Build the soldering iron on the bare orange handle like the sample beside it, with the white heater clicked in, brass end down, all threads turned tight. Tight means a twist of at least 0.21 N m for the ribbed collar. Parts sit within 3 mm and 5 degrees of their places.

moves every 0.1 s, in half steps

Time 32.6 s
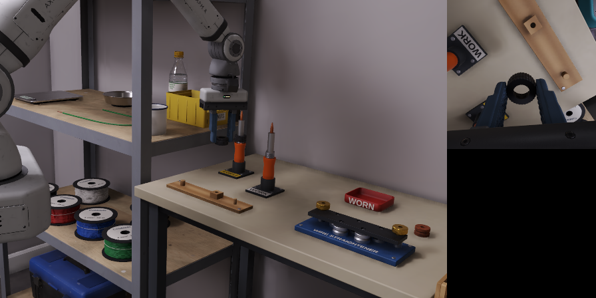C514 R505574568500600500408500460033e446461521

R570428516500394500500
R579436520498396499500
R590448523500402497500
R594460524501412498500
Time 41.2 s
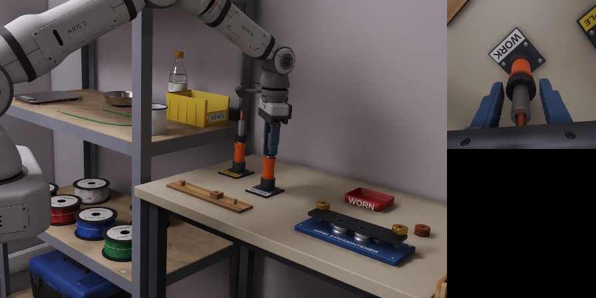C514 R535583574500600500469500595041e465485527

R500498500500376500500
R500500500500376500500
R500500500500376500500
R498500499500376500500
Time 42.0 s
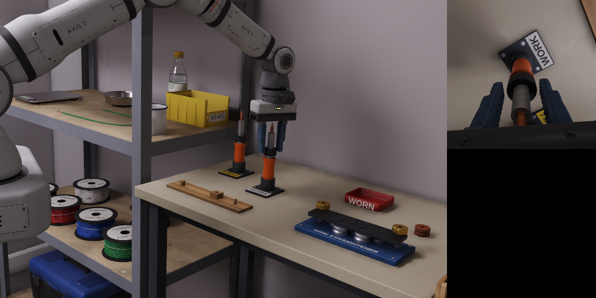C514 R535583574500600500413500451041e465485527

R500500500500374500500
R500500500500376500500
R498500499500376500500
R498498499500376500500
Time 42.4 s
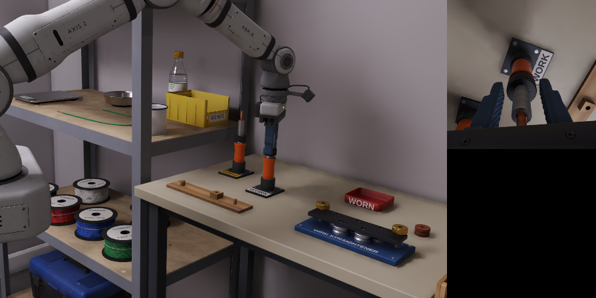C514 R535583574500600500483500401041e465485527

R500498500501384498460
R500500500501424498500
R500500500
R500500500500494500500
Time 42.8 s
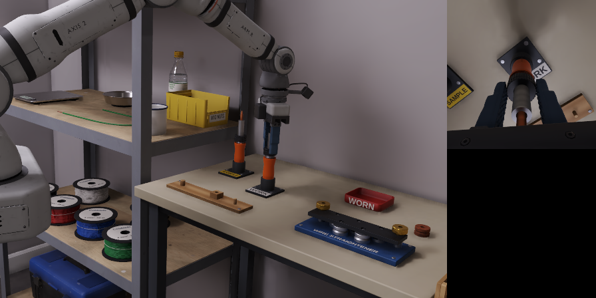C514 R535583574500600500527500404033e465485527

hold
hold
R500500500500510500500
R500500500500550500500
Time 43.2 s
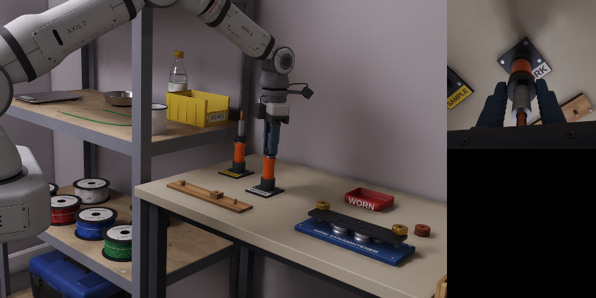C514 R535583574500600500522500402033e465485527

R500500500500594500500
R500500500500620500500
R500500500500624500500
R500500500500624500500
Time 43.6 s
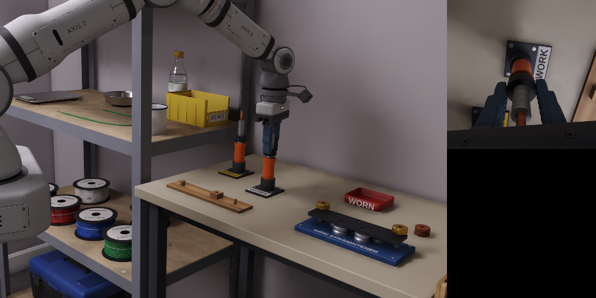C514 R535583574500600500443500418033e465485527

R500500500500626500500
R500500500500626500500
R500500500502626501500
R500500500502624501500
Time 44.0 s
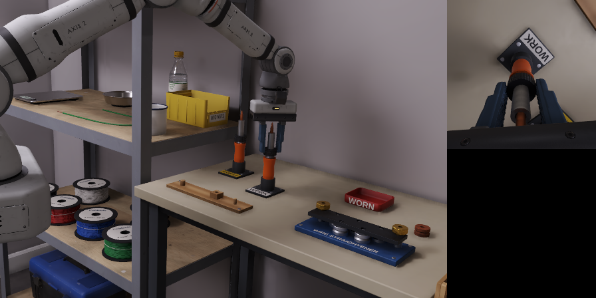C514 R535583574500600500400500493033e465485527

R500500500500624500500
R500500500500626500500
R500500500500626500500
R500500500500626500500
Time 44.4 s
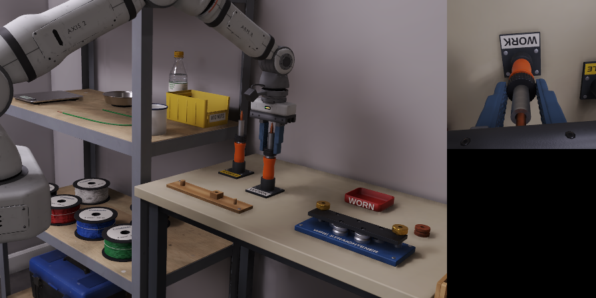C514 R535583574500600500432500573033e465485527

R500500500500624500500
R500500500502624501500
R500500500502626501500
R500500500500626500500
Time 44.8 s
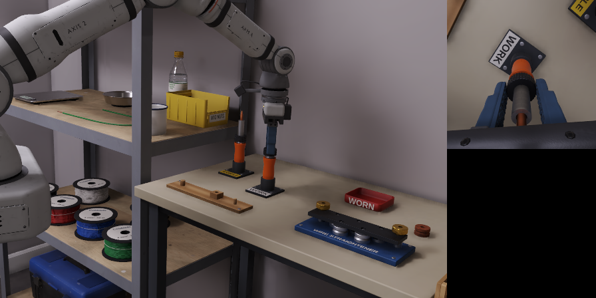C514 R535583574500600500514500599033e465485527

R500500500500626500500
R500500500500624500500
R500500500500624500500
R500500500500626500500
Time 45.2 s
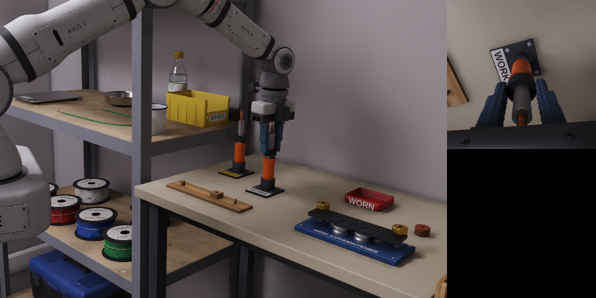C514 R535583574500600500585500552033e465485527

R500500500500626500500
R500500500500626500500
R500500500500624500500
R500500500500624500500
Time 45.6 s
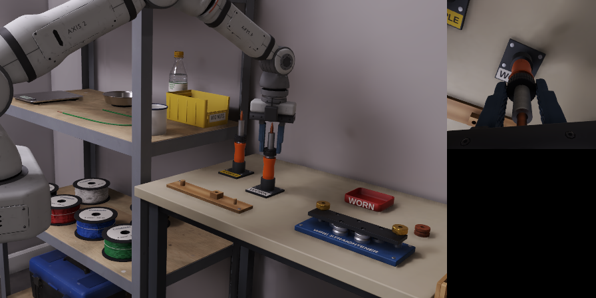C514 R535583574500600500594500467033e465485527

R500500500500618500500
R500500500500576500500
R500500500500530500500
hold
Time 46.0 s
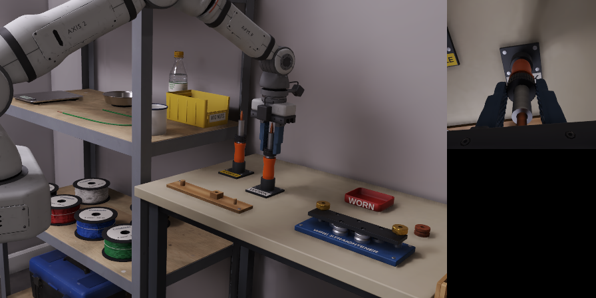C514 R535583574500600500570500429033e465485527

hold
R500500500500500500510
R500500500500500500508
hold
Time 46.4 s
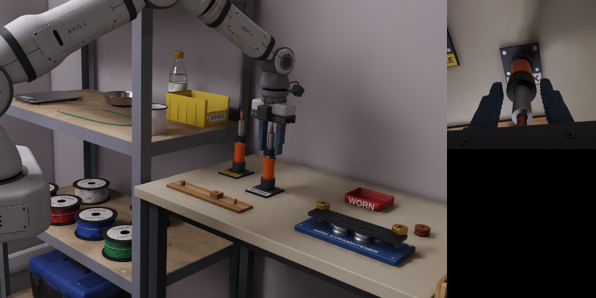C514 R535583574500600500570500429040e465485527

hold
R500498500500492500500
R500500500500452500500
R500500500500406500500
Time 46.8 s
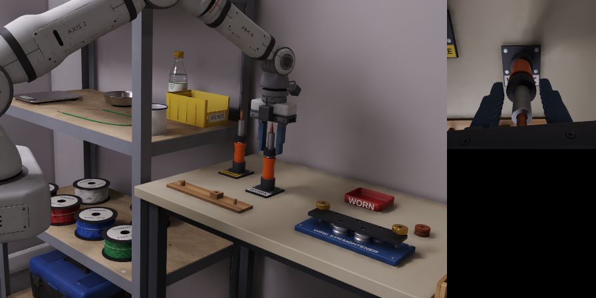C514 R535583574500600500584500446041e465485527

R498500499500380500500
R498498499500376500500
R500498500500376500500
R500500500500376500500
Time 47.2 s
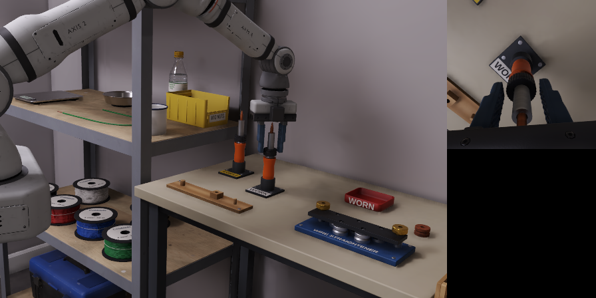C514 R535583574500600500595500531041e465485527

R500500500502376501500
R500500500502376501500
R500498500500376500500
R500500500500374500500
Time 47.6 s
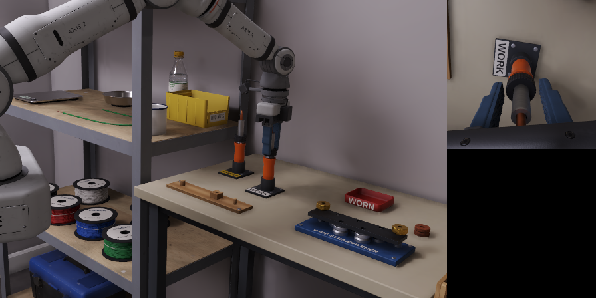C514 R535583574500600500537500593041e465485527

R498500499500374500500
R498500499500376500500
R500498500500376500500
R500498500500376500500
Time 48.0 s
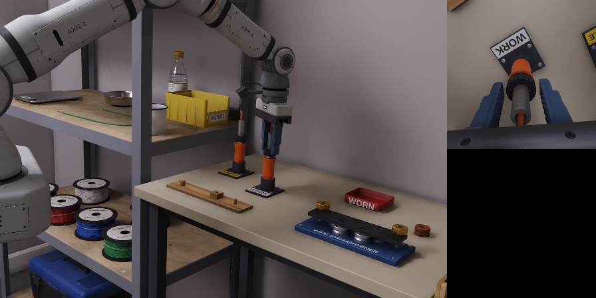C514 R535583574500600500451500587041e465485527

R500500500500376500500
R500500500501376498500
R500500500501374498500
R498498499500374500500
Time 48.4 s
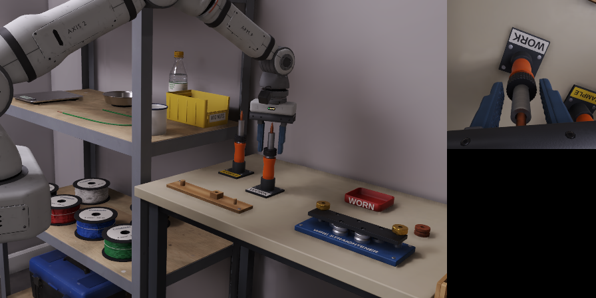C514 R535583574500600500401500517041e465485527

R498500499500376500500
R500500500500376500500
R500500500500376500500
R500498500500376500500
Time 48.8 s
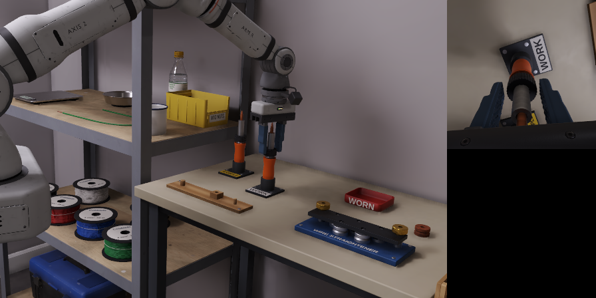C514 R535583574500600500424500435041e465485527

R500500500500376500500
R500500500501374498500
R500500500501374498500
R498498499500384500460
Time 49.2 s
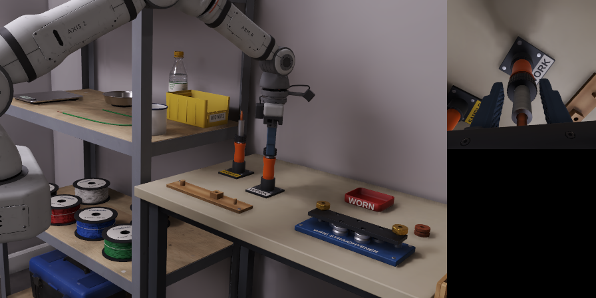C514 R535583574500600500503500400041e465485527

R498498499500426500500
R500500500500470500500
hold
hold
hold
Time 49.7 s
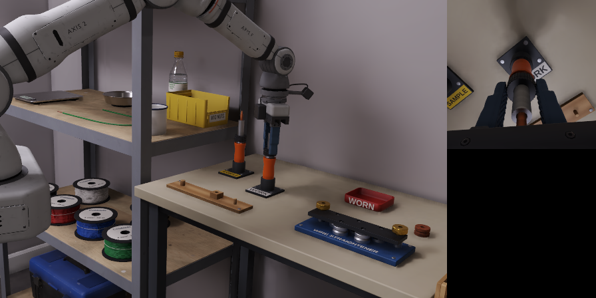C514 R535583574500600500525500403033e465485527

R500500500500508500500
R500500500500550500500
R500500500500594500500
R500500500500618500500
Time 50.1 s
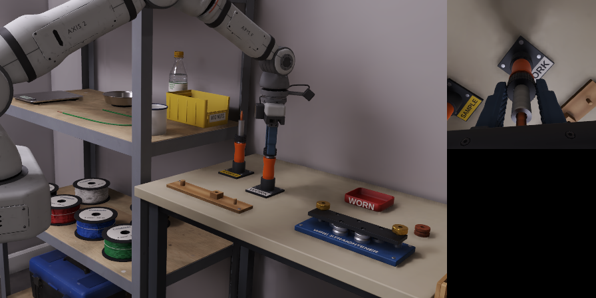C514 R535583574500600500492500400033e465485527

R500500500500624500500
R500500500500626500500
R500500500500626500500
R500500500500624500500
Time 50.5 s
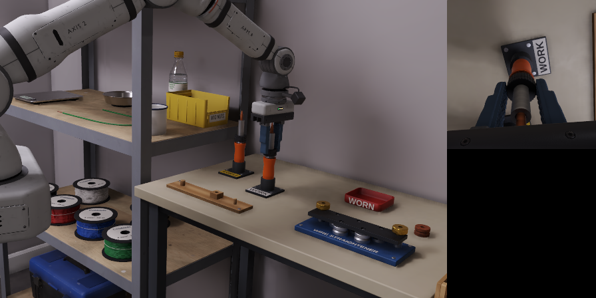C514 R535583574500600500418500443033e465485527

R500500500500624500500
R500500500500624500500
R500500500500626500500
R500500500500626500500
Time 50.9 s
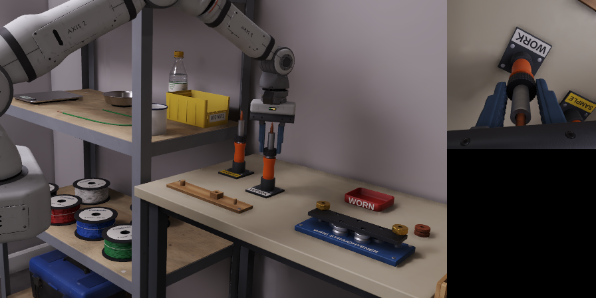C514 R535583574500600500404500527033e465485527

R500500500500624500500
R500500500500624500500
R500500500500624500500
R500500500500626500500
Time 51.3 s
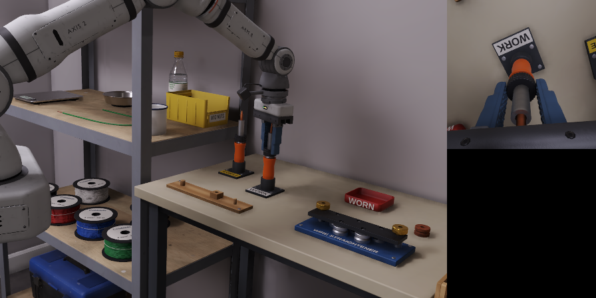C514 R535583574500600500460500592033e465485527

R500500500502626501500
R500500500502624501500
R500500500500624500500
R500500500500624500500
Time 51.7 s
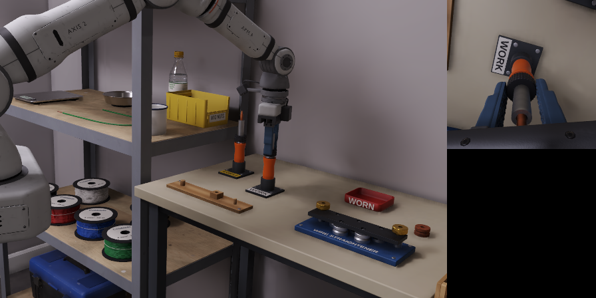C514 R535583574500600500546500589033e465485527

R500500500500626500500
R500500500500626500500
R500500500500624500500
R500500500500624500500
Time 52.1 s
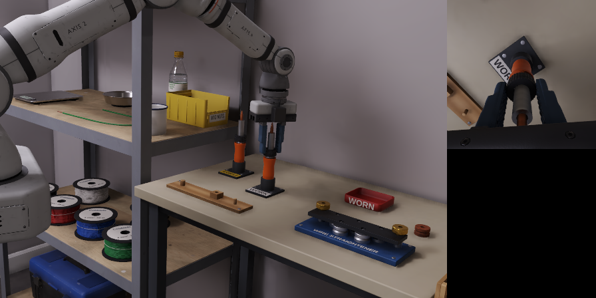C514 R535583574500600500598500521033e465485527

R500500500500624500500
R500500500500626500500
R500500500500618500500
R500500500500576500500
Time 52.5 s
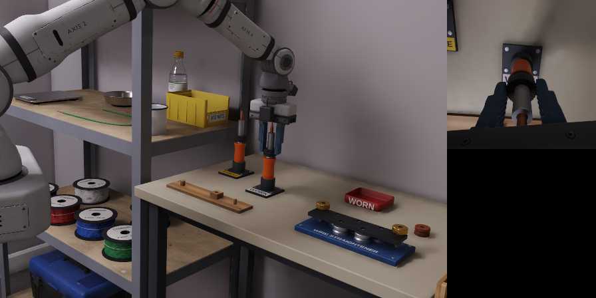C514 R535583574500600500579500439033e465485527

R500500500500530500500
hold
hold
R500500500500500500510
R500500500500500500508
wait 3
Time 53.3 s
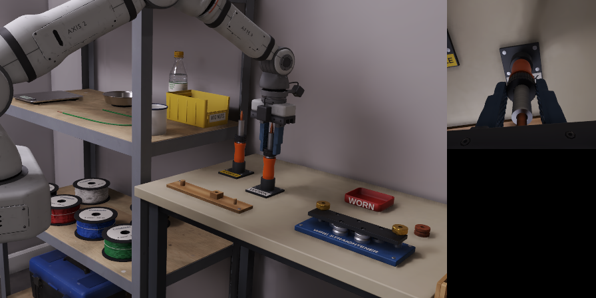C514 R535583574500600500570500429033e465485527

hold
hold
hold
R500500500500492500500
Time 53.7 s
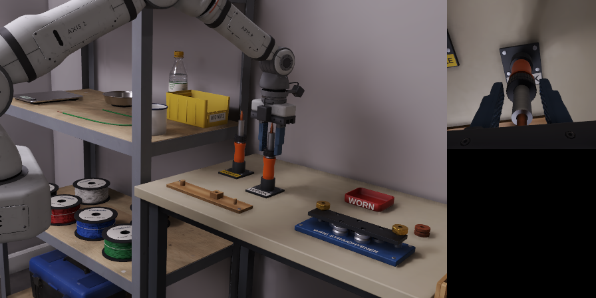C514 R535583574500600500570500429041e465485527

R500500500500450500500
R500500500500406500500
R500498500500382500500
R500498500500376500500
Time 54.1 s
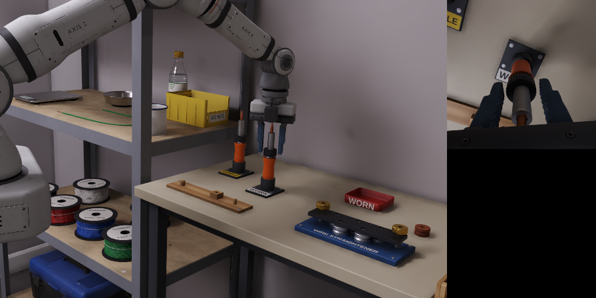C514 R535583574500600500599500486041e465485527

R500498500500374500500
R500500500500374500500
R498500499500376500500
R498500499500376500500
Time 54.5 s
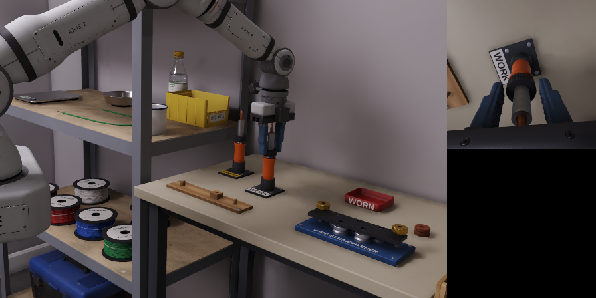C514 R535583574500600500573500568041e465485527

R500498500500376500500
R500500500500376500500
R500500500500376500500
R500500500500376500500
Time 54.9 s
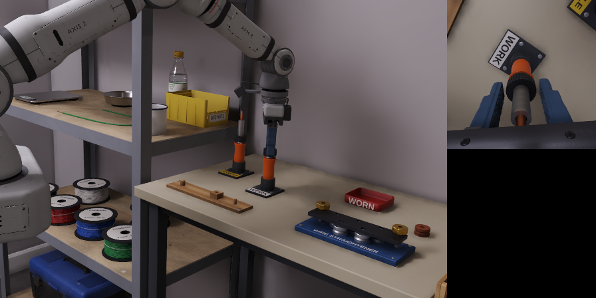C514 R535583574500600500493500600041e465485527

R500498500500376500500
R498500499500374500500
R498500499500374500500
R500500500500376500500
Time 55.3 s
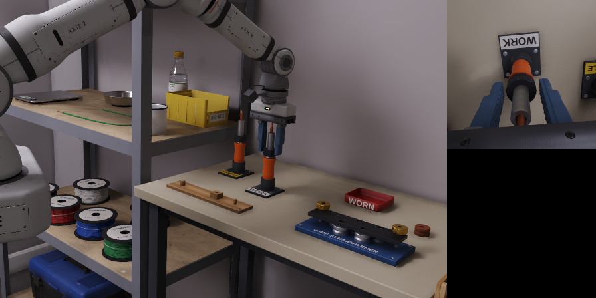C514 R535583574500600500418500558041e465485527

R500498500500376500500
R500500500500376500500
R500498500500376500500
R500500500500376500500
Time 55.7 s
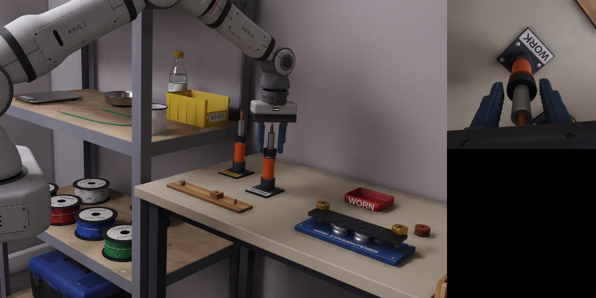C514 R535583574499600500404500474041e465486527

R500500500500374500500
R498500499501374498500
R498498499501376498500
R500498500500376500500
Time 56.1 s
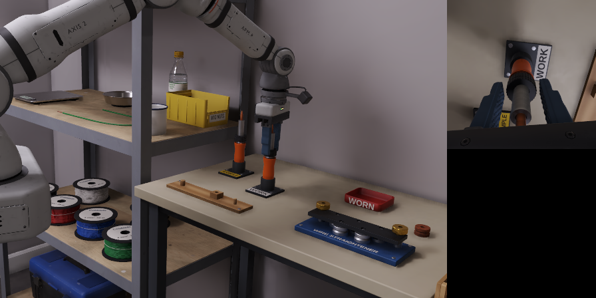C514 R535583574500600500459500409041e465485527

R500500500500376500500
R500500500500384500460
R498498499501424498500
R500498500
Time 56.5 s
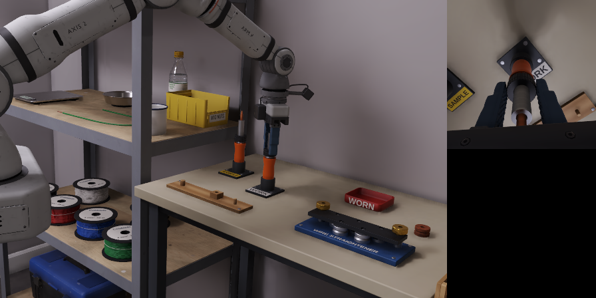C514 R535583574500600500525500403033e465485527

R500500500500494500500
R500500500500508500500
R500500500500550500500
R500500500500596500500
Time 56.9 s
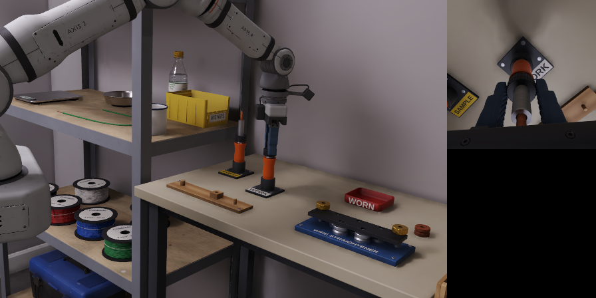C514 R535583574500600500503500400033e465485527

R500500500500620500500
R500500500500624500500
R500500500500624500500
R500500500500624500500
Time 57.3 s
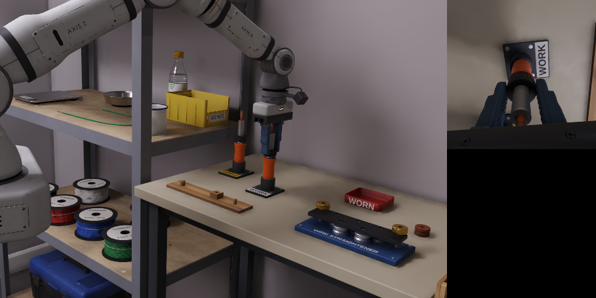C514 R535583574500600500425500434033e465485527

R500500500500624500500
R500500500500624500500
R500500500500626500500
R500500500500626500500
